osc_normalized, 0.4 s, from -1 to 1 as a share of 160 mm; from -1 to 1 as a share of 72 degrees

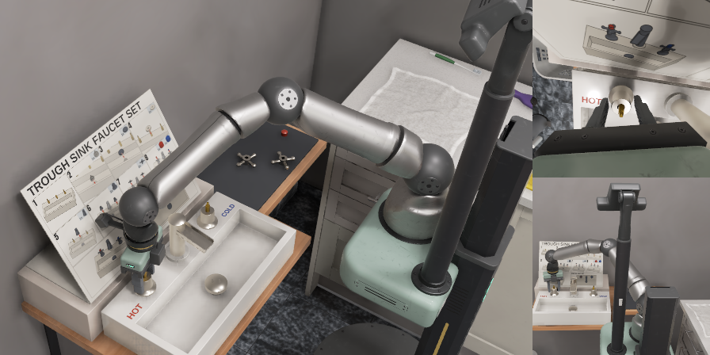R 456 497 120, 0 0 -100, 25 -97 0, 46. Camera -207 1254 1382, 33 -64 -69, -85 -52 7

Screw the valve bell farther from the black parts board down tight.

[0.001, 0.000, 0.002, 0.001, 0.002, 0.414, 0.17]
